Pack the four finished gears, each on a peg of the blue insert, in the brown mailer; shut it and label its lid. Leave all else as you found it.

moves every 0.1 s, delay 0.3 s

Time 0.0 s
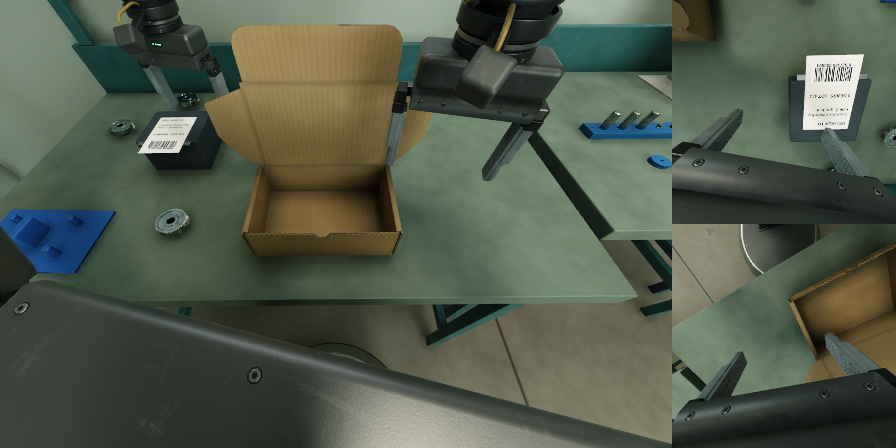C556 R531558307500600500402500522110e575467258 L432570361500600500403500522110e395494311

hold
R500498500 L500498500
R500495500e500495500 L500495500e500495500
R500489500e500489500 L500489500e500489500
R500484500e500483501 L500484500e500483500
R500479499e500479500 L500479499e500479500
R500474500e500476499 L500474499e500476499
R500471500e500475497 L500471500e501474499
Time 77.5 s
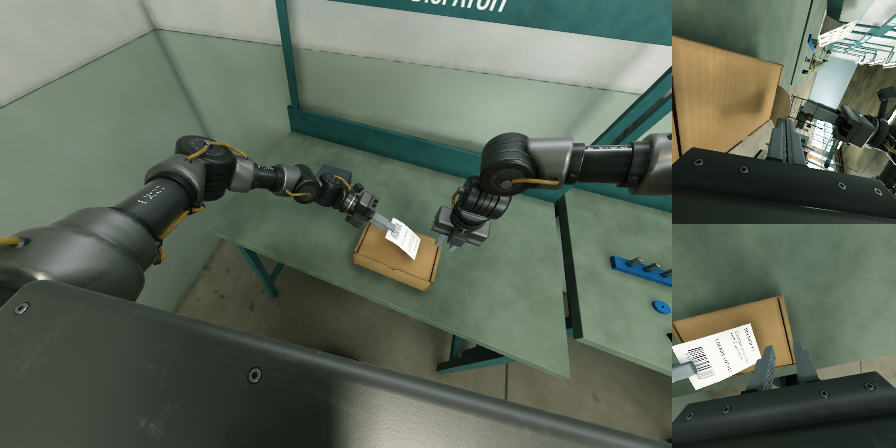C556 R571646329504600508592500460026e616549298 L539648342586534462531406486000e433586337

L500505499
L500510499
L499516499500501500500
R499500500 L498519500
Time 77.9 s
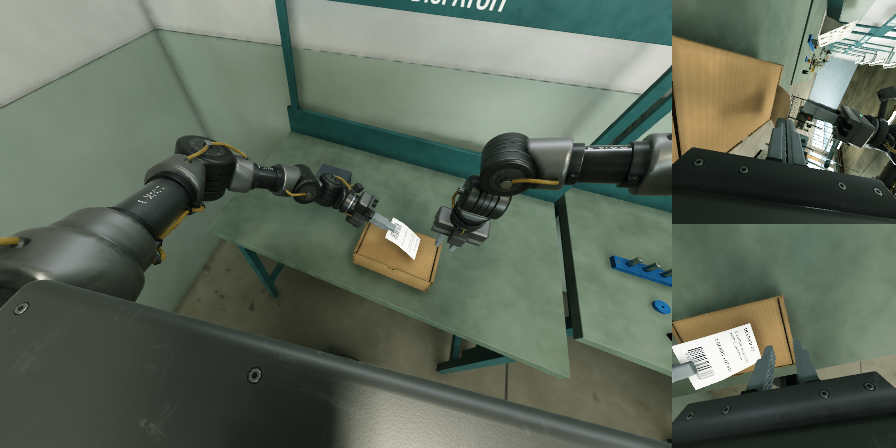C556 R571646329504600508592500460026e615549298 L539648342586534462531406487000e433586337

R493504503e493499505 L496521501
R485508506 L494520503
R474514511 L493517503
R467519514 L494517502
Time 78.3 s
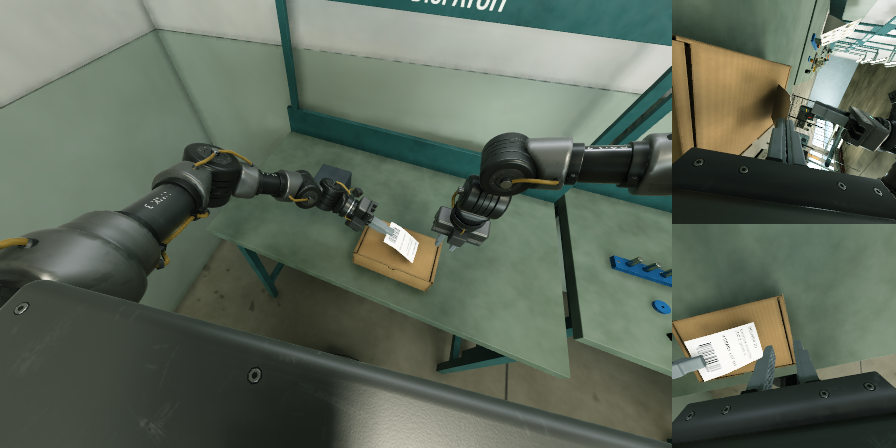C556 R570647329504600508592500460026e615549298 L539655342586534462531406486000e435589336

R462522517 L496514502
R462525516 L498510501500500500515
R471527512
R483529506 L501498500
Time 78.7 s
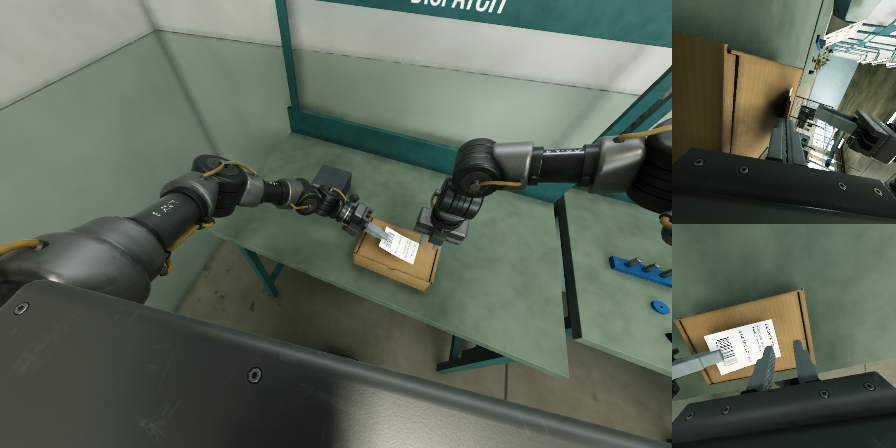C556 R561653333504600508592500460026e607553303 L537662343586534462531406486000e437595333

R494527502 L500496500
R499522501 L499496500
R500512501
R500504500 L498498501
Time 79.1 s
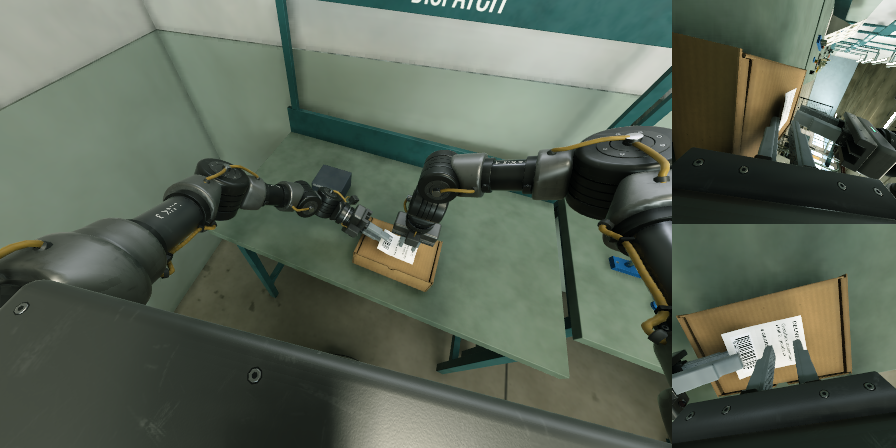C556 R551664337504600507592499460026e595562308 L537663343586534462531406486015e438596332

R499495500500501500500 L493497504
R494488502 L485495508500500500540
R481486509 L475491511500500500540
R469492513 L469486513500500500540
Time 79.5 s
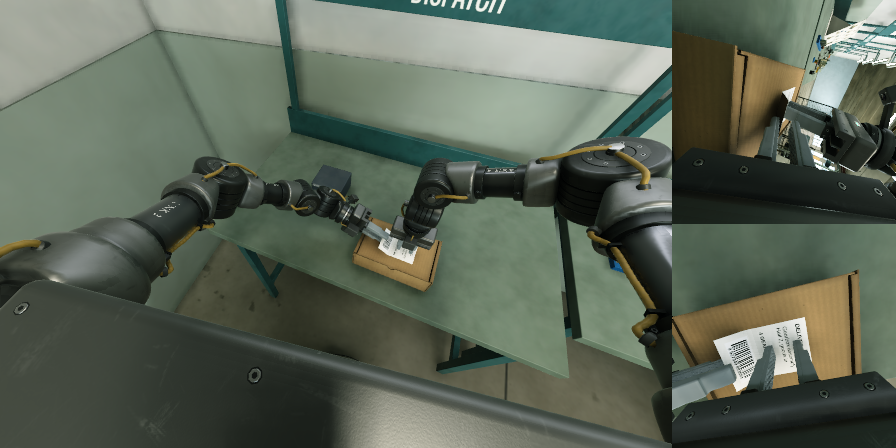C556 R550667337504600508592500460026e593565308 L536662344586534462531406486015e437595333

R470502512e468502509 L463478516500500500540
R481509508 L460470518500500500526
R493512503 L459467518
R499510501 L461465518
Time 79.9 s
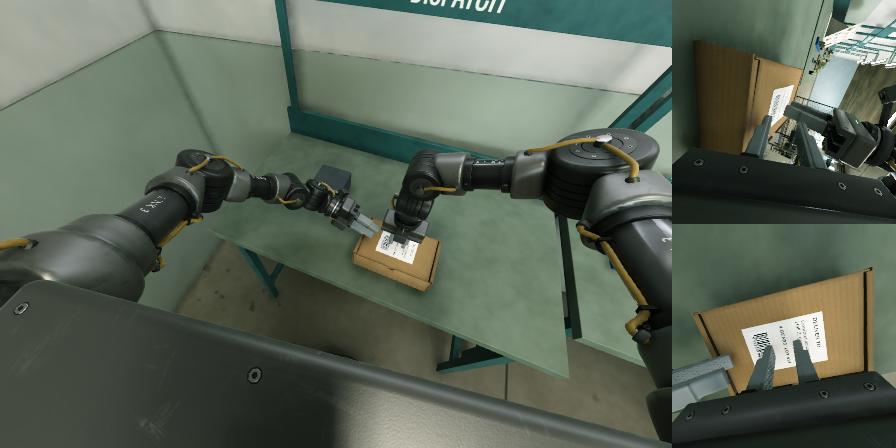C556 R543664341503600508591500459026e588564310 L526659348586534462531406486041e430592334

R501507499 L463467516
R501501499 L465469515
R501494499 L470476513
R502483499500500500540 L477482511e486483500
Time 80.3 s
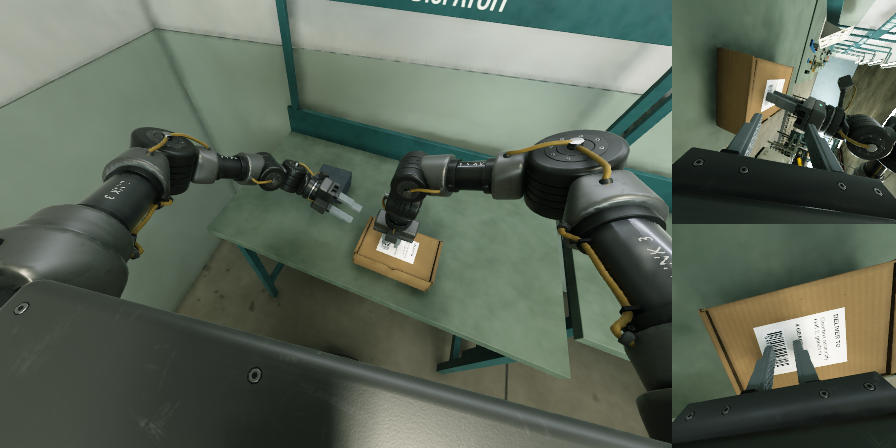C556 R539667342503600508591500459026e582565311 L511645355586534462532406486060e416581336

R506469496500500500540 L488490505
R513461489500500500540 L496495501
R522461479500500500535
R530465472
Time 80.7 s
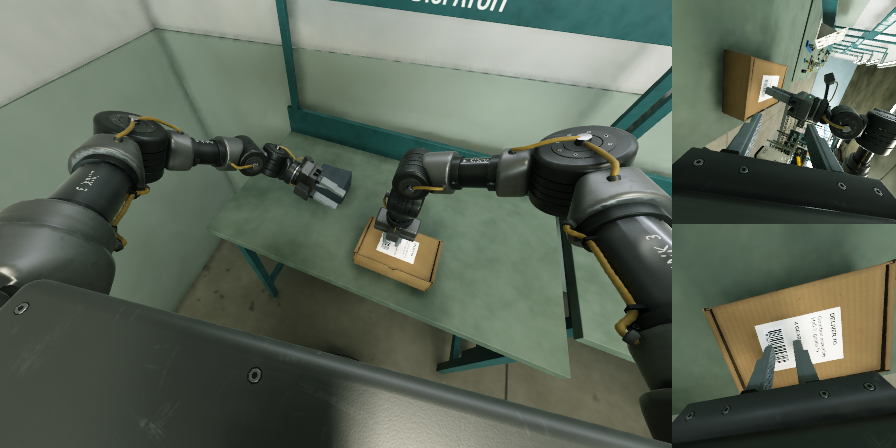C556 R540663341504600508591500459027e583564311 L501636359586534462531406486060e408573336

R535471468
R537473467e542475482
R537475466
R537475466
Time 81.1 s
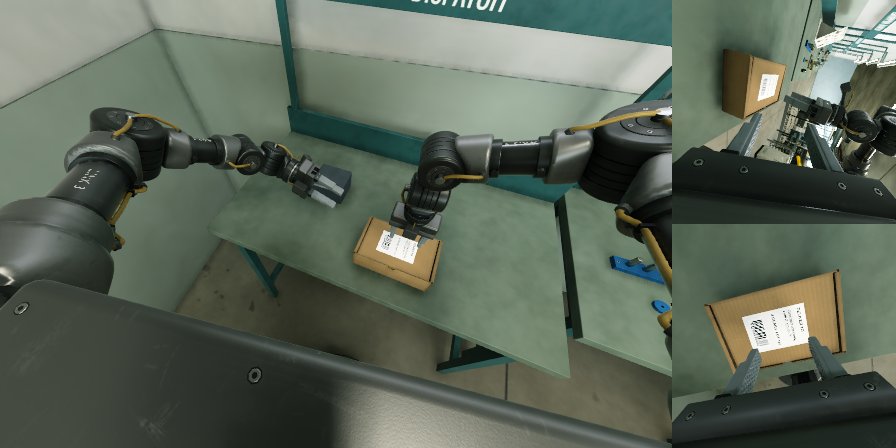C556 R550647332504600508591500459069e599552307 L500636359586534462531406486060e407572336

R535476466
R532477469
R526482475
R520487482e518483483
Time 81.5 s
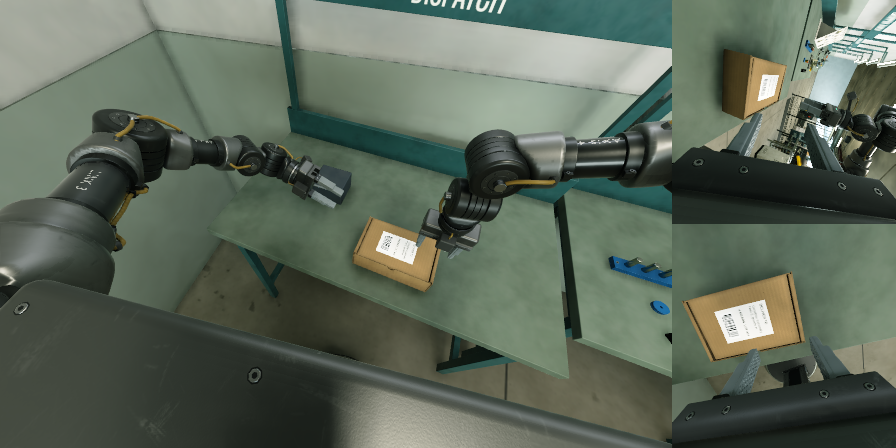C556 R562640321503600508591500459069e610546301 L500637359586534462531406486060e407573336

R511493490e509486490
hold
hold
R499500500
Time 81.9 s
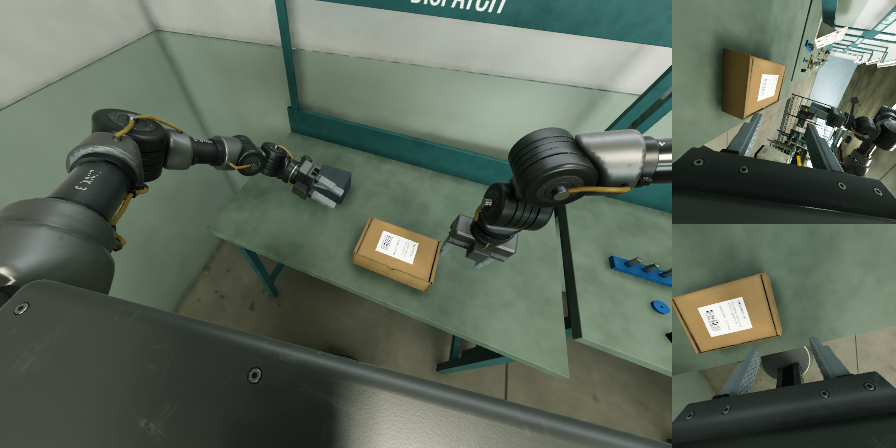C556 R572633312503600508591500459069e622539293 L500636359586534462531406486060e407572337

hold
hold
hold
L500500500
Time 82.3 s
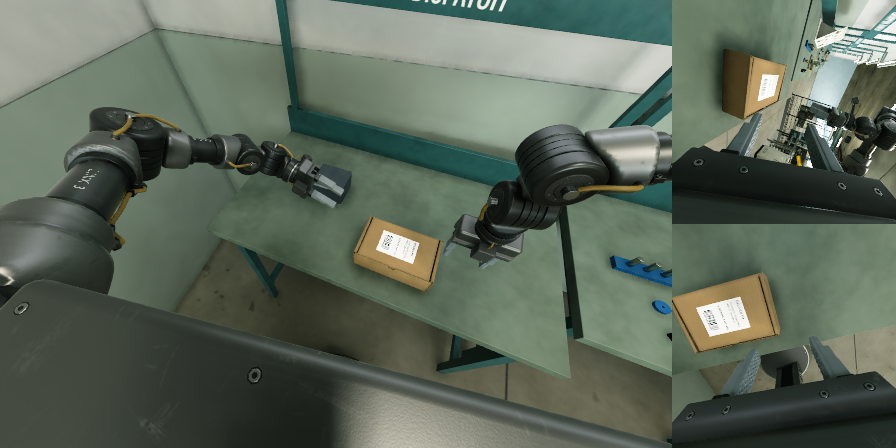C556 R572632312504600508591500459069e623537291 L500636359586534462531406486060e407572336

hold
hold
hold
hold
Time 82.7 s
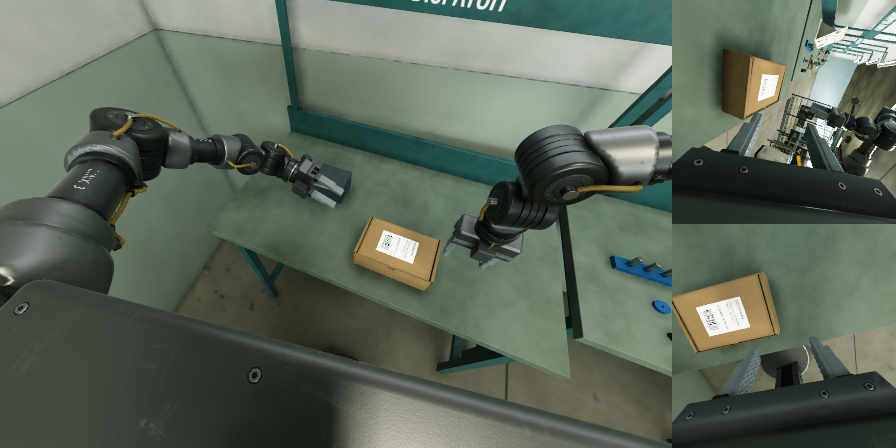C556 R572632312504600508591500459069e622537292 L500636360586534462531406486060e407572336

hold
hold
hold
hold
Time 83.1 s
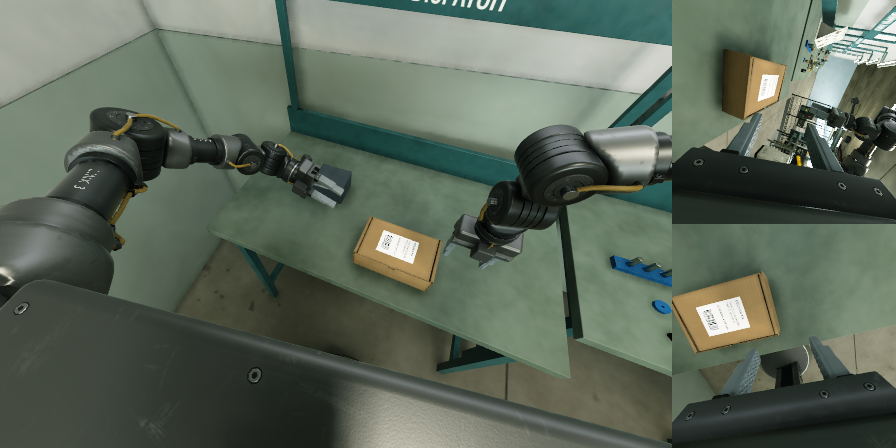C556 R572632312504600508591500459069e622537292 L500636360586534462531406486060e407572336

done
